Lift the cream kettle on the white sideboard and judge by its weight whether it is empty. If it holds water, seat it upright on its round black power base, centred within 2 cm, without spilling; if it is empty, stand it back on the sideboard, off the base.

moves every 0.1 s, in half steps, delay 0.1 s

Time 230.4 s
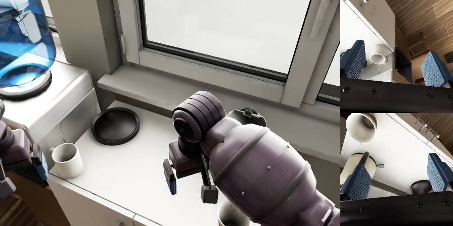C544 R507633338500600500405500467094e561616276 L416627335499600500406499467094e333598322

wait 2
R501500504501500502500
R500500510504498502500
R499500516507498503500
R500502522510496503500
R502502528512496504500e498496497
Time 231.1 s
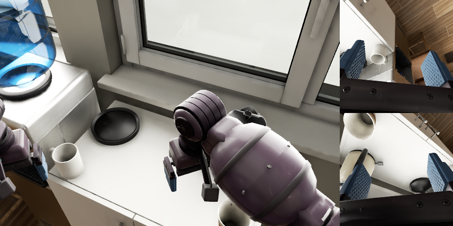C544 R507633341499600504406500466094e561616277 L416627335499600500406499467094e333598322

R502500535513494505500e498492497
R503500542518492505500e499494498
R504498548521492505500e500496500
R508498553523492506500e499496498
R510496559527490503500e500498500
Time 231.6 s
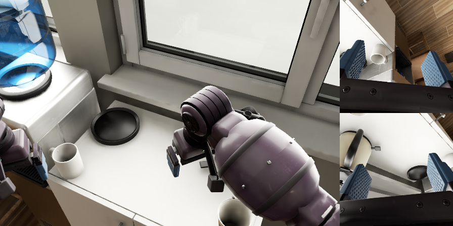C544 R508633351493598519408501460094e561615277 L416627335499600500406499467094e333598322

R513494564530488501500e500498500
R518490568533486499500e499496498
R522488570535486498500e499496498
R526486575538484495500e499496496
R531482576542484490500e498494497
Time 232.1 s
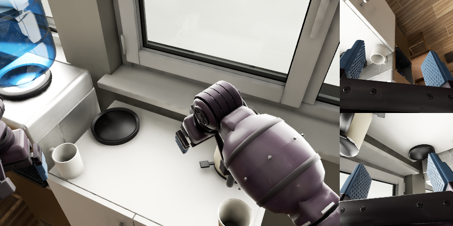C544 R512630369490589544414514451094e561614277 L416627335499600500406499467094e333598322

R537476577543482485500e499494498
R541472576545482481500e499494498
R543470575546482475500e499494498
R547466570547480472500e497494500
R549464566548480467500e497494500
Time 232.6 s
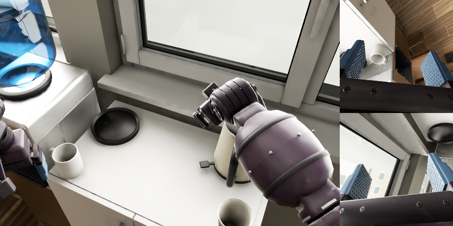C544 R522624389492567574428548450094e560612277 L416627335499600500406499467094e333598322

R551462562547480462500e497494500
R549458556547480455500e497492500
R549458549546480451500e497492500
R546458541545478446500e497492500
R543460533543478443500e497494500
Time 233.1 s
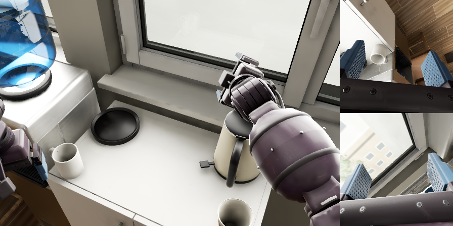C544 R535614405495534594463587467094e560610278 L416627335499600500406499467094e333598322

R538464527542480441500e497494500
R531466520542480439500
R528470512540480435500
R522476504537480435500
R516486499535478434500
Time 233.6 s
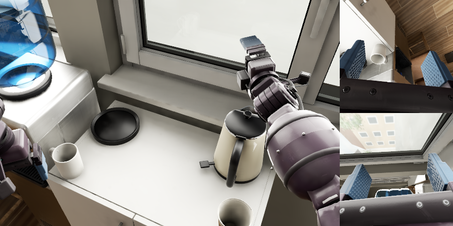C544 R543605410485502599522598502094e559608278 L416627335499600500406499467094e333598322

R510492493533478433500e498494501
R506500488532478434500e498494501
R503506483530476435500e498494501
R501516480527476437500e497494502
R500524476526474440500e497494502
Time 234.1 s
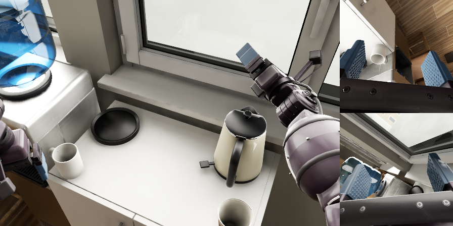C544 R545605407458489590571558540094e558606278 L416627335499600500406499467094e333598322

R498528470525474441500e498494501
R500532466523472445500e498494501
R501536463519472447500e497494502
R501542463517470451500e498494504
R504542461515470455500e497494502
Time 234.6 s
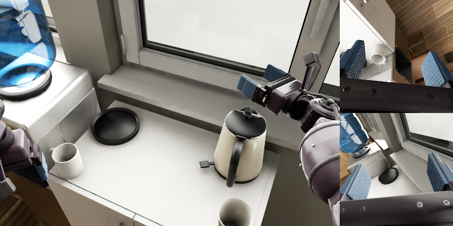C544 R545615397433500574574509567094e558605278 L416627335499600500406499467094e333598322

R508540455513470459500e498494501
R508540455512472462500e498494501
R507538458511472468500e498496501
R509538457508472470500e498496504
R512534458506474474500e497496502
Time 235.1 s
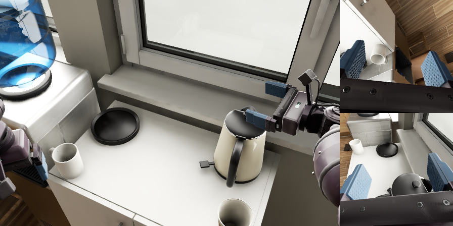C544 R548625385418517555552479583094e557603278 L416627335499600500406499467094e333598322

R513530459506476477500e498496501
R512526462503478481500e498496501
R510524466503480483500e500496503
R510520469502482486500
R509516474502484489500
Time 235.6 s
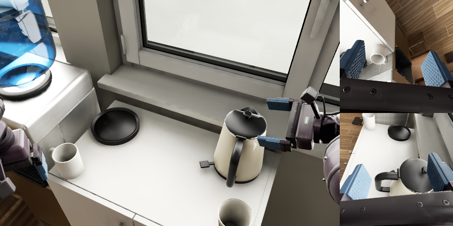C544 R551631376413529541532469590094e557603279 L416627335499600500406499467094e333598322

R508514477501488492500
R507510483501490494500
R505506489499494496500
R501504494499496498500
R500502497
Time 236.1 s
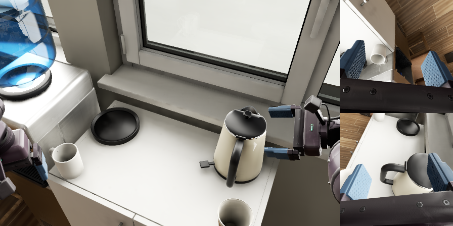C544 R553634371412534533522467592094e557603279 L416627335499600500406499467094e333598322

hold
hold
hold
R497510500500500500466
R495522496
R493542493
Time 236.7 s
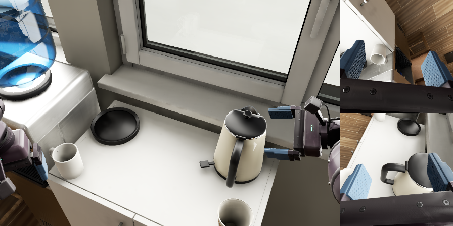C544 R553635371412534533521467592094e557603279 L416627335499600500406499467094e333598322

R489562491
R485580489500500497500
R485588489
R485584489
R486572490
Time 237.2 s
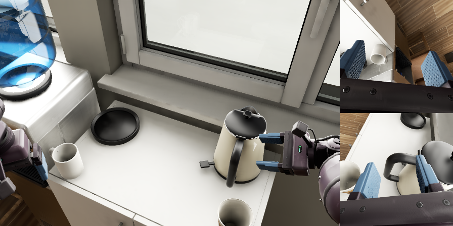C544 R549652369412534533521466592060e558606278 L416627335499600500406499467094e333598322

R490552492
R494532495
R498514497
R499504498
hold
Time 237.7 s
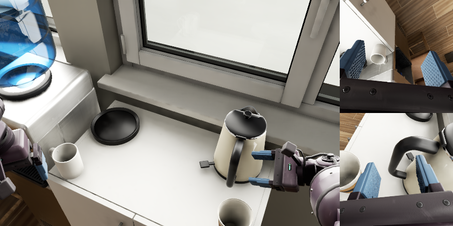C544 R547664367412534533521466592060e559608279 L416627335499600500406499467094e333598322

hold
R495508503
R486520508
R473536514
R465544517
R461540518
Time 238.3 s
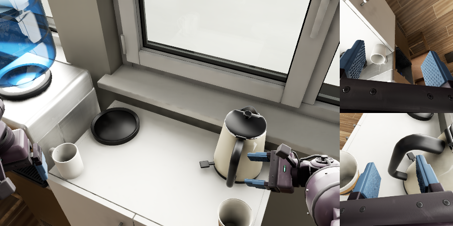C544 R544668368412535533521466592060e559610281 L416627335499600500406499467094e333598322

R461530515
R460522516
R460518516
R465514512
R474510508
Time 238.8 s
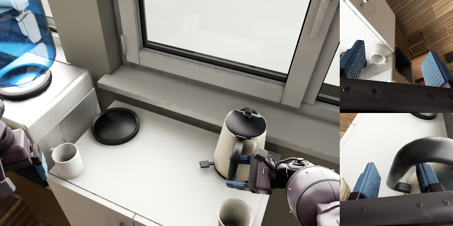C544 R533676372412534533521466592060e560612286 L416627335499600500406499467094e333598322

R486504505
hold
R500500500
R500500500
R500500500500500500480
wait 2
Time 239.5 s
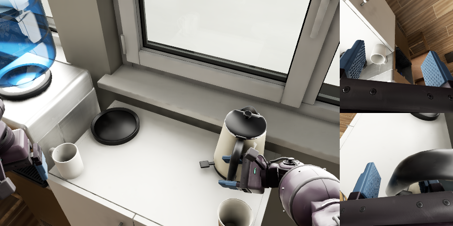C544 R530677374412534533521466592060e560612287 L416627335499600500406499467094e333598322

hold
hold
hold
hold
R500500500502500499496
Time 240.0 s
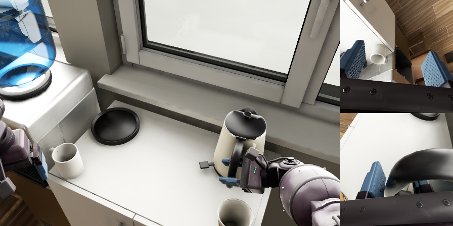C544 R530677374412534532521467592043e560612288 L416627335499600500406499467094e333598322

hold
hold
R499496498
R498488497
R495474493
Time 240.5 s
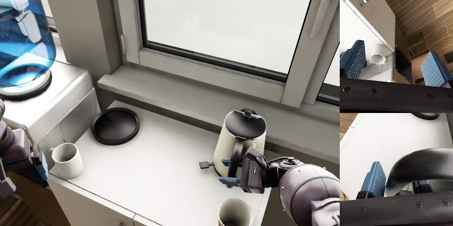C544 R530677374412535532521469593042e560612288 L416627335499600500406499467094e333598322

R490460490
R484452487
R479448488
R480446489
R483452490
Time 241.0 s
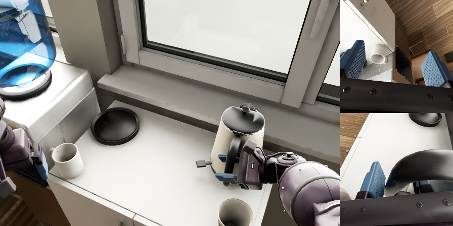C544 R526668371411535531521471593044e559608282 L416627335499600500406499467094e333598322

R488466494
R492480496
R498488497
hold
hold
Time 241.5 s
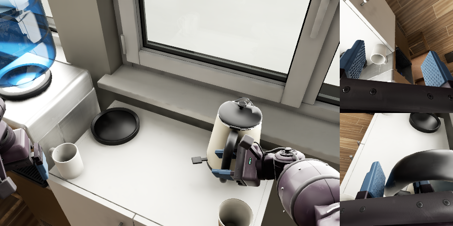C544 R523662370411534531521471593044e558605278 L416627336499600500406499467094e333598322

hold
R495496503509498496500
R486494508509496496500
R470494516511492495500
R457494523514490492500
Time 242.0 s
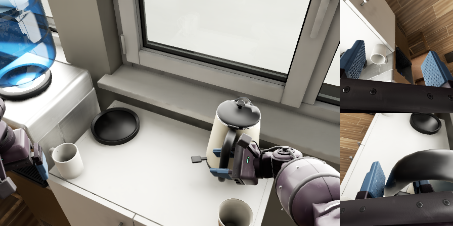C544 R521662371411534530520470593044e558606279 L416627335499600500406499467094e333598322

R440496532515486494500
R427494539512482496500
R414494545509478496500
R408494550509476496500
R403494550512476496504
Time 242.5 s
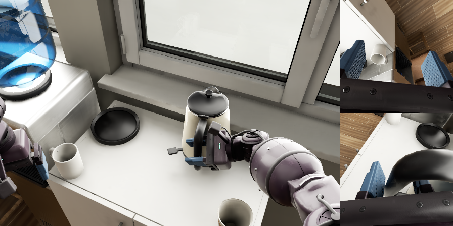C544 R503663381408534516505468595044e558609293 L416627335499600500406499467094e333598322

R403492550512476496500
R405492549510476498500
R406492551512476499500
R406494551512478499500
R406492554512478499500
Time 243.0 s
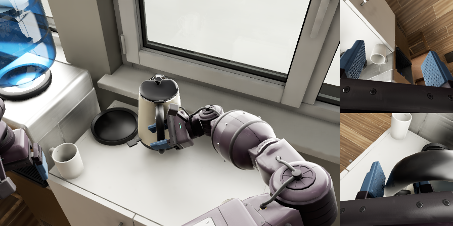C544 R475663396407536493480467592044e551618323 L416627336499600500406499467094e333598322

R406492551511478502500
R410494549511478502500
R416500544511480502500e439530584
R425504540511482502500e440524571
R440506532511486502500e445520561
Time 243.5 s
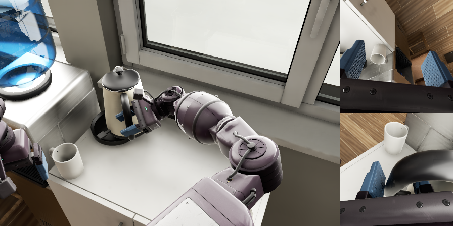C544 R451664408410536474462467587043e535627346 L416627336499600500406499467094e333598322

R454508525511488502500e457518543
R470506516511492502500e469512529
R484502511e483506517
R493496505e495500506
hold
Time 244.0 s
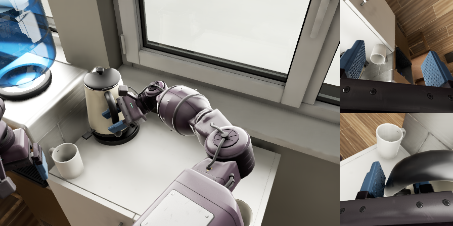C544 R444667412412536469456467584043e528630353 L416627336499600500406499467094e333598322

R502492499512500506500
hold
R502492499511500505500
R500492500
R500496500512500504500
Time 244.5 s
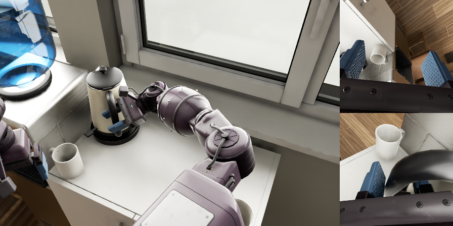C544 R444667412412535469457466584043e528630353 L416627336499600500406499467094e333598322

R500502500
R500510500
R500514500510500503500
R502514499
R502510499
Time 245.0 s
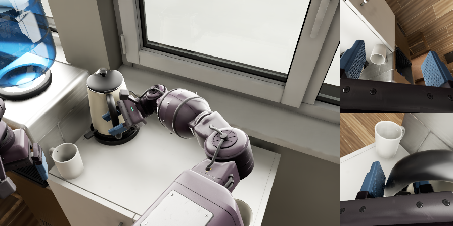C544 R444671412411535469457465583043e527632354 L416627336499600500406499467094e333598322

R499506498
R499504498
R500500500
hold
hold
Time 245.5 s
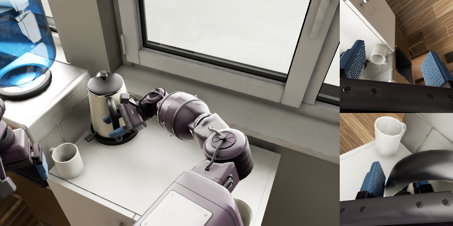C544 R443674412411535469457465583043e527633354 L416627336499600500406499467094e333598322

hold
hold
hold
R500492497
hold
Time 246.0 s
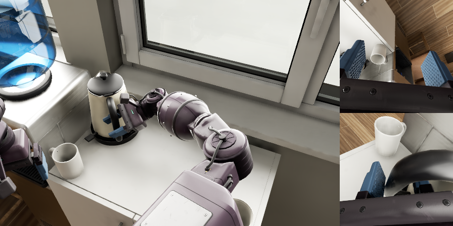C544 R443674412411535469457465583043e527633354 L416627336499600500406499467094e333598322

hold
hold
R500496500500500500515
hold
hold
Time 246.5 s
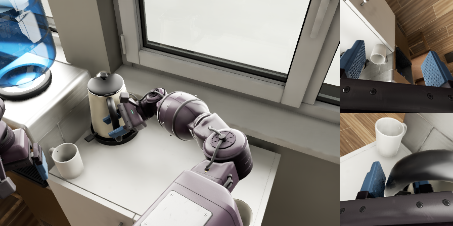C544 R443673412412534468457468585042e527633354 L416627335499600500406499467094e333598322

R500498500
hold
hold
hold
hold
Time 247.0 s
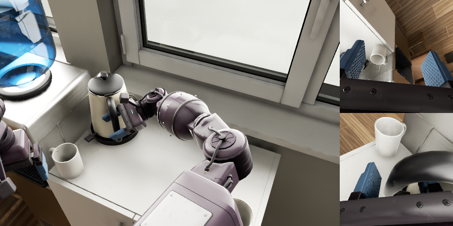C544 R443673412411535469457465583058e527633354 L416627335499600500406499467094e333598322

hold
hold
hold
hold
R510494503
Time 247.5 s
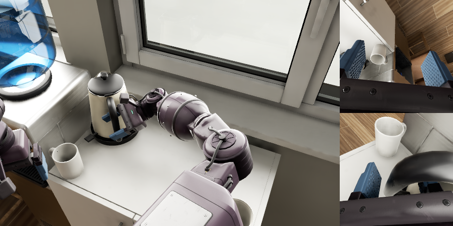C544 R443673412411535469457465583058e527633354 L416627335499600500406499467094e333598322

R522490507
R538484512
R548478516
R555474515e509484491
R557470511
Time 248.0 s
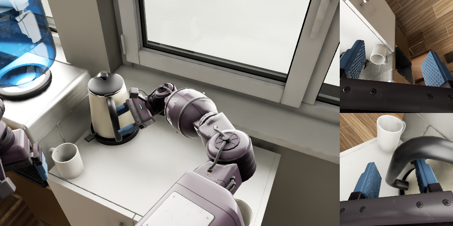C544 R452670415411535469457465583058e528632353 L416627335499600500406499467094e333598322

R563458502
R568448492
R568444489
R560448488
R543464492
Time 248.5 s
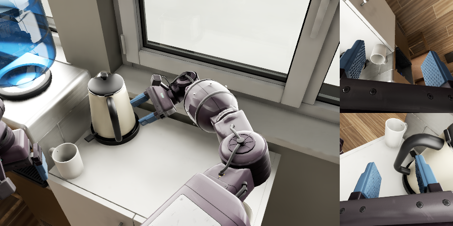C544 R469658414411535470458465583058e534627347 L416627335499600500406499467094e333598322

R527478496
R510490498
hold
R502498499
R500498500
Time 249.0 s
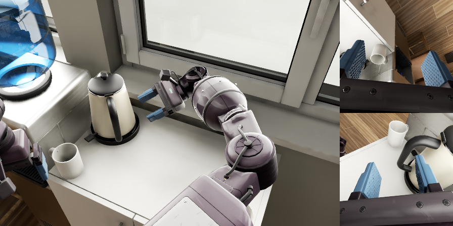C544 R474654413411535469457465583058e537626344 L416627335499600500406499467094e333598322

hold
hold
hold
hold
hold
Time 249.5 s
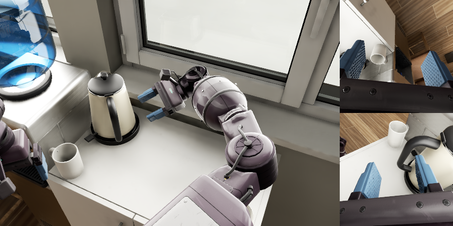C544 R474654413411535469457465583058e537625344 L416627335499600500406499467094e333598322

hold
hold
hold
hold
hold
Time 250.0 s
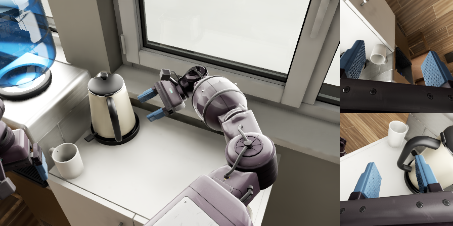C544 R474654413411535469457465583058e537625344 L416627335499600500406499467094e333598322

done
